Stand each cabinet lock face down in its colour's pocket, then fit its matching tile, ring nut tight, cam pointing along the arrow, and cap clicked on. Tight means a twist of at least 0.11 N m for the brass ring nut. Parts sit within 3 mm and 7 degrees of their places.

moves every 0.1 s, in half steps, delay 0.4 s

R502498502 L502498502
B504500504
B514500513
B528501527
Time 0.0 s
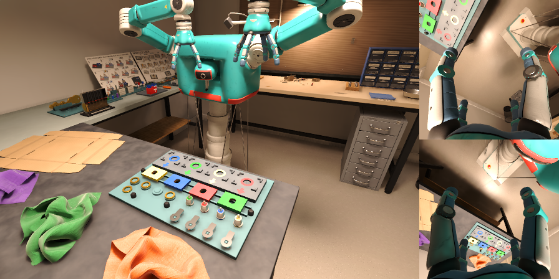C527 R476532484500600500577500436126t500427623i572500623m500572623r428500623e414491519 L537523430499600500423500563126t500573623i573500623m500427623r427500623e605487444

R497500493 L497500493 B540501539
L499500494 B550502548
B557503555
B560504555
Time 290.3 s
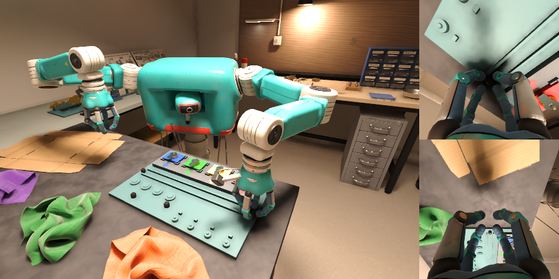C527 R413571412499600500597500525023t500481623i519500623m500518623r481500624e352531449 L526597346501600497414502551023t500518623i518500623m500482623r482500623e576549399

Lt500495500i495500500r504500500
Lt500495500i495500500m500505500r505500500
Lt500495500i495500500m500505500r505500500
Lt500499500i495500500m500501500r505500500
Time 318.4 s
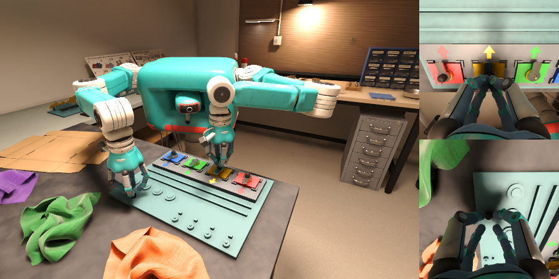C527 R445596365500600500597500525023t500482623i518500623m500518623r481500623e403544424 L508588385501600497403500475000t500506624i507500625m500493624r493500625e577545400

hold
L502508500
L502496500
L500488502
L500484502r513500493
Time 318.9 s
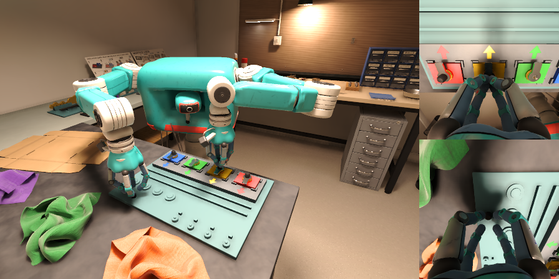C527 R445596366500600500597500525023t500482623i518500623m500518623r481500623e403544424 L508588385500600497403500475000t500506624i507500625m500493624r493500625e577546400

Lt500490495i486500492m500512493r514500492
Lt500489494i484500491m500514492r516500491
Lt500488493i483500490m500515491r517500490
R500498502 Li482500490m500516491r518500490
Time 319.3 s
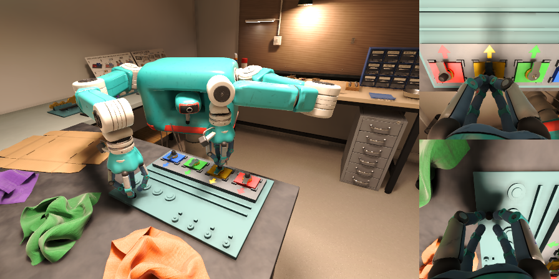C527 R445596365500600500597500525023t500482623i518500623m500518623r481500623e403544424 L508587385501600498403500475000t500506624i507500624m500493624r493500624e577545400

hold
Lt500488493
Lt500491495i487500492m500511493r514500492
Lt500494497i492500496m500506497r508500496
hold
R500498502 Lm500507496
R500504502e500496498 Lt500494496i492500495m500507496r508500495
R500512502
R500514502
R500514502 Lt500494497i492500496
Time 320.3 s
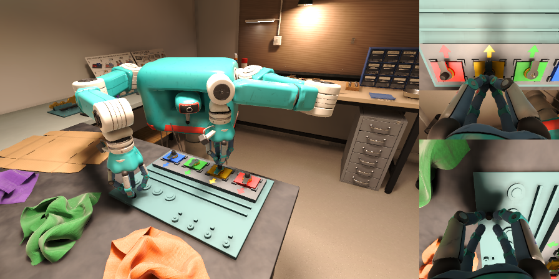C527 R445596365500600500597500525023t500482623i518500623m500518623r481500623e403544424 L508586385501600498403500475000t500506625i507500625m500493624r493500625e577545400

R500510502 Lr508500496
R500506502 Lt500495497
Li492500496m500506496
Lr507500496
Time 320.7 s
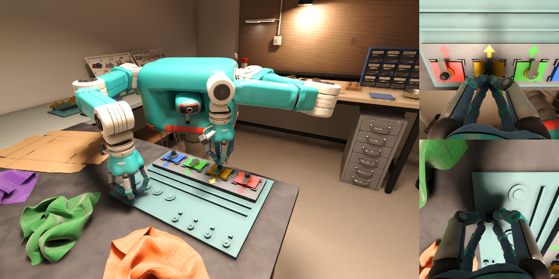C527 R445598365500600500597500525023t500482623i518500623m500518623r481500623e403544424 L508587385501600498403500475000t500507624i507500624m500493624r493500624e577545400

Rt500505500i495500500m500496500r505500500 Li493500496
hold
Rt500505500i495500500r505500500
Rt500505500i495500500m500496500r505500500
Rt500505500i495500500m500496500r505500500 Lt500495497
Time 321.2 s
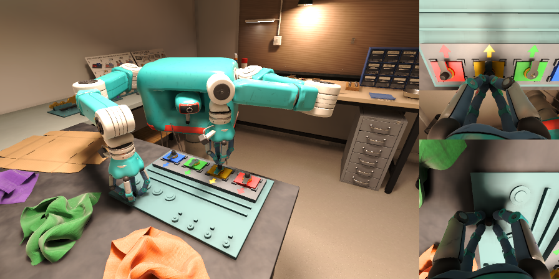C527 R445600365500600500597500525023t500482623i518500623m500518623r482500623e403545424 L508586385501600498403500475001t500507624i507500624m500493623r493500624e577545400

Rt500505500i495500500m500496500r505500500 Lm500506497
Rt500502498i496500498m500497498r504500498
Rt500505496i491500495m500491495r509500495
Rt500509494i486500491m500486492r514500491
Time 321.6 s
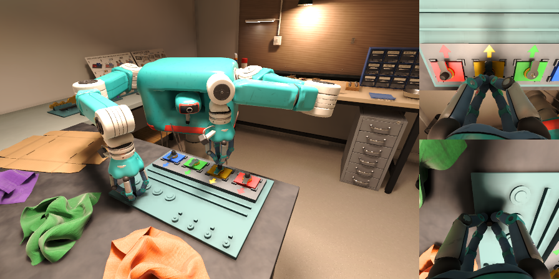C527 R445600365500600500597500525013t500488623i513500624m500515623r487500623e403545424 L508587385501600498403500475001t500507624i507500624m500493623r493500624e577545400

Rm500487493 Li494500496r506500496
Ri487500493r513500493 Lt500496497
Ri488500493
Li494500497r506500497
hold
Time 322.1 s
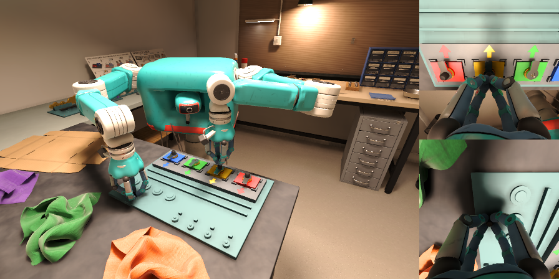C527 R445600365500600500597500525011t500489623i511500623m500513623r488500623e403545424 L508587385501600498403500475001t500507624i507500624m500493623r493500624e577545400

hold
R502484502 L502482502t500497498i496500497m500504497r504500497
R502468502 L502464502t500504499i503500499m500497499r497500499
R505452505 L504450499t500512500i512500500m500490500r488500500
R510446510 L507444493t500514500i514500500m500488500r486500500e503456505
R526454521 L520444480t500510501i511500501r489500501e512448511
R542468535 L534450464500502500500t500504500e519462516
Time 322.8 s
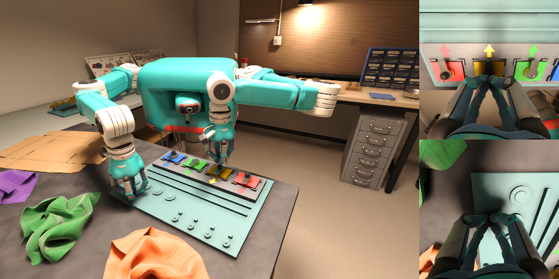C527 R445599365500600500597500525010t500490622i511500623m500513623r488500623e403545424 L508585385501600498403500475001t500507623i507500624m500493623r493500624e577544400

R562484549 L549466448i501500500m500498500r499500500e522482514
R572496557 L560480434t500499500
R578494562 L565488429
R579496564 L564494431i499500500r501500500
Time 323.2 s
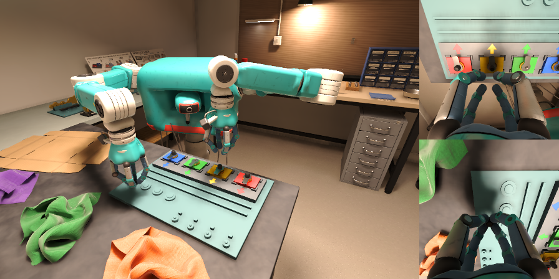C527 R448589368500600500597500525010t500490622i511500622m500513623r488500623e403539424 L510574383501600497403500474023t500520623i519500623m500483623r481500623e578536401

R579498564 L562496431498500500500t500499500
R578498562e538496501 L563496429
R569498554e540494502 L562496431i499500500m500501501r501500500
R556500546e534500503 L562496431
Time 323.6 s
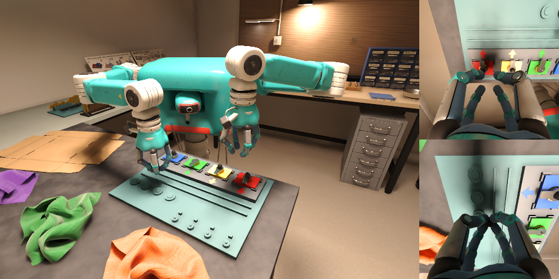C527 R463588379500600500597500525010t500490622i511500622m500513623r488500623e406539424 L523569369501600498403500475025t500520623i520500623m500481623r480500623e583533404

R542504535t500507496i488501494m499487493r513501493e526500503 L562496431
R528504524e518504501 L560496430m500501500
R516502513e512504500 L553496439498500502500
R507502507 L544498450
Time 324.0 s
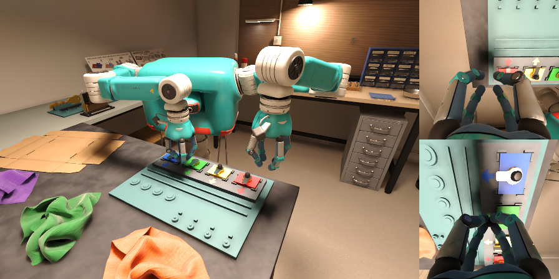C527 R479588392500600500597500525010t500490622i511500622m500513623r488500623e414538424 L537569354501600498403500475024t500519623i519500623m500481623r481500623e584534405

R504498503 L534498464
L523496476
Ri488501494m499487493r513501493 L513496486
Ri488501494m499487493r513501493 L505496495
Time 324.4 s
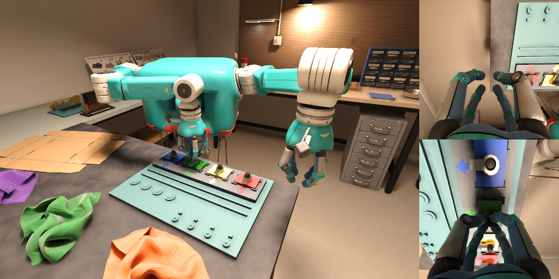C527 R486589398500600500597500525010t500490622i511500623m500513622r488500623e419539425 L550568339501600498403500475024t500519623i519500623m500482624r481500623e581534403

Ri488501494m499487493r513501493
Ri488501494m499487493r513501493
Ri488501494m499487493r513501493
Ri488501494m499487493r513501493
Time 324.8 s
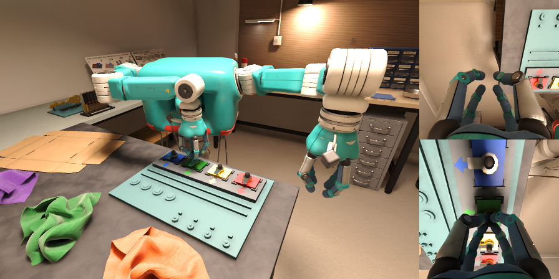C527 R486589398500600500597500525010t500490622i511500623m500513622r488500623e419539425 L556568333501600498403500475024t500519623i519500623m500482624r481500623e577534401

Ri488501494m499487493r513501493 L502498502
Ri488502494m499487493r513502493
Ri488502494m499487493r513502493
Ri488502494m499487493r513502493
R500498502i488502494m499487493r513502493
R500500502i488502494m499487493r513502493
R500504500i488502494m499487493r513502493
R500508500i488502493m499487493r513502493
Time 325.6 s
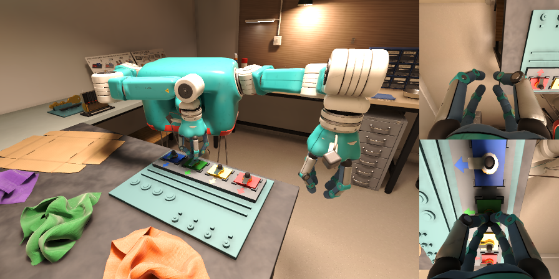C527 R486589398500600500597500525010t500490622i511500623m500513622r488500623e419539425 L556568333501600497403500475024t500519623i519500623m500482624r481500623e577534401

R502508500i488502493m499487493r513502493
R502504502t500507497i488502493m499487493r513502493
R500502502i488502494m499487493r513502493
Ri488502494m499487493r513502493
Rt500507496i488502494m499487493r513502493
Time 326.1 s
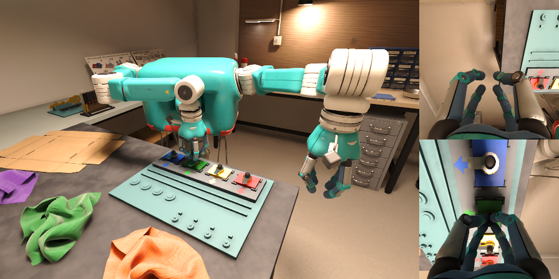C527 R486591398500600500597500525010t500490622i511500623m500513622r488500623e419539425 L556568333501600497403500475024t500519623i519500623m500482624r481500623e577534401

Ri488502493m499487493r513502493
Ri488502493m499487493r513502493
Ri488502494m499487493r513502493
Ri488502494m499487493r513502493
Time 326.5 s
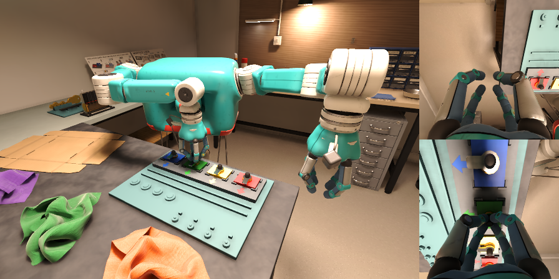C527 R486592398500600500597500525010t500490623i511500623m500513622r488500623e419540425 L556568333501600497403500475024t500519623i519500623m500482624r481500623e577534401

Ri488502494m499487493r513502493
Ri488502494m499487493r513502493
Rt500505498i491501496m499490495r510501495
Rt500502499i497501498m500496498r504501498
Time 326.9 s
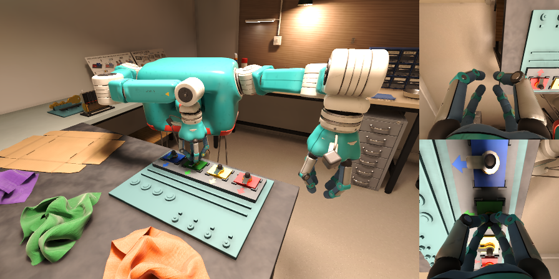C527 R486592398500600500597500525010t500490623i511500623m500513622r488500623e419540425 L556568333501600497403500475024t500519623i519500623m500482624r481500623e577534401

Rt500499500i501500500m500501500r499500500
R500496502t500498500i502500500m500502500r498500500
R500494502t500497500i503500500m500503500r497500500
Rt500496500i504500500m500504500r496500500
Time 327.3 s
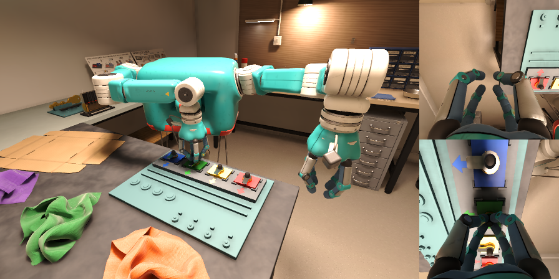C527 R486592398500600500597500525011t500489623i512500623m500513622r488500623e419540425 L556568333501600497403500475024t500519623i519500623m500482624r481500623e577534401

R502492500t500494500i506500500m500506500r494500500
R504484501t500495500m500504500
R504478503t500505500i495500500m500496500r505500500
R502482502t500505500i495500500m500496500r505500500
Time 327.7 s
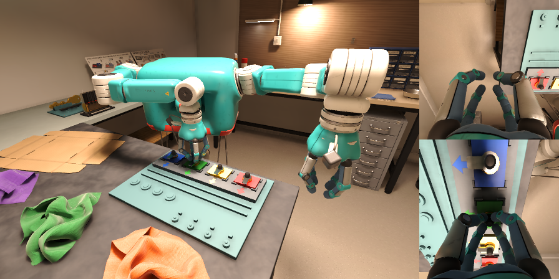C527 R486591398500600500597500525016t500487623i514500623m500516623r486500623e419540425 L556568333501600497403500475024t500519623i519500623m500482624r481500623e577534401

R500488502t500505500
R500492502t500505500i494500500m500496500r506500500
Rt500505500i495500500m500496500r505500500
Rt500505500i495500500m500496500r505500500
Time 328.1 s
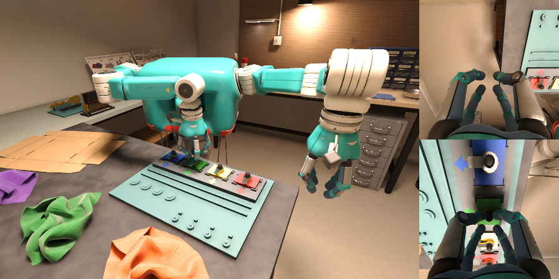C527 R487588398500600500597500525020t500485623i517500623m500518623r483500623e420539425 L556568333501600497403500475024t500519623i519500623m500482624r481500623e577534401

Rt500505500i494500500m500495500r506500500
R502500502t500505500i494500500m500495500r506500500
R502502502i494500499m500495500r506500499
R500506502t500504499m500495500r506500499
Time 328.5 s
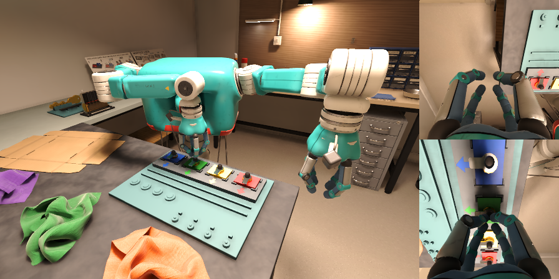C527 R487587398500600500597500525010t500491623i510500624m500514623r489500623e420538425 L556568333501600497403500475024t500519623i519500623m500482624r481500623e577534401

R500508502m500495500
R500510502m500494499
R500512502t500506497i492500496m500495497r508500496
R500516502t500509495i487500493m500490494r513500493
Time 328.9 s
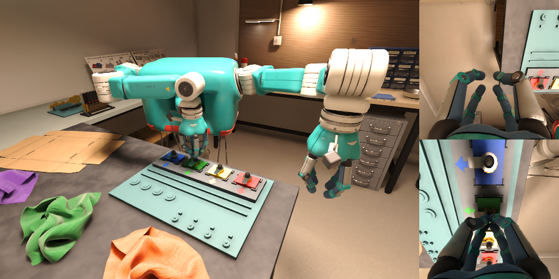C527 R487588398500600500597500525003t500493625i508500625m500509623r492500625e420538425 L556568333501600497403500475024t500519623i519500623m500482624r481500623e577534401

R500520502 L500498500
R500522500t500509495
R500524500
hold
R500520502
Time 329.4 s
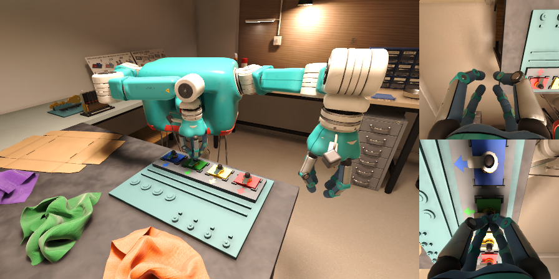C527 R487589398500600500597500525000t500494624i508500625m500508624r493500625e419539425 L556568333501600497403500475024t500519623i519500623m500482624r481500623e577533401

R500508502
R500496502
R500488502r513500493
R500484502i487500493m500491495
Rt500510495i486500492m500490494r514500492
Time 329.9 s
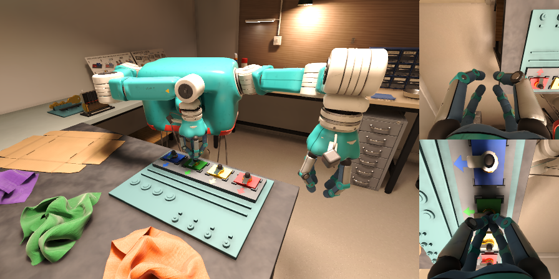C527 R487589398501600500597500525000t500494624i508500625m500507623r493500625e419539425 L556568333501600497403500475024t500519623i519500623m500482624r481500623e577534401

Rt500511494i484500491m500488493r516500491
Rt500512493i483500490m500487492r517500489
Rm500487492r518500489
Ri483500490
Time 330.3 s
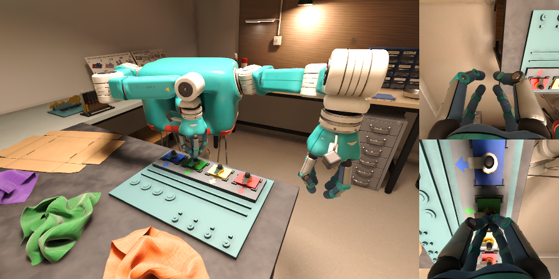C527 R486588398500600500597500525000t500494624i507500624m500507623r493500625e420538425 L556568333501600497403500475024t500519623i519500623m500482624r481500623e577534401

hold
Rt500506497i491500496m500495498r509500496
Ri492500496m500496498r508500496
R502494502t500505497i492500496r508500496
R502482502t500501498i497500497m500499498r503500497
R500466502t500493498i506500498m500506499r494500498
R493452503t500488499i511500499m500511500r488500499
R487442504t500489499i511500499r489500499
R468444508500498500500e469468500
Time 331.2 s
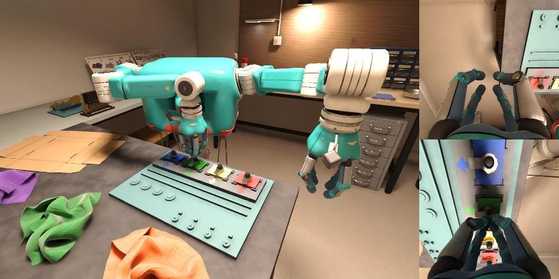C527 R487587398500600500597500525000t500494624i507500625m500507623r493500625e420538425 L556568333501600497403500475024t500519623i519500623m500482624r481500623e577533401

R447452512t500497500e443472501
R424468516
R407482518t500500501i500500501r501500500
R400490519i499500500r501500500
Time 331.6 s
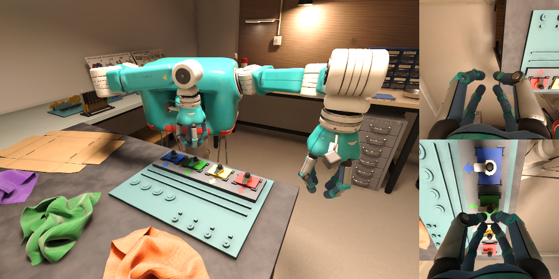C527 R485578398500600500597500525018t500484623i515500623m500515623r485500623e419533425 L556568333501600497403500475024t500519623i519500623m500482624r481500623e577533401

R402494522t500501500i499500500
R402498522e406502524
R400498521e404484534
R400498521e404482542
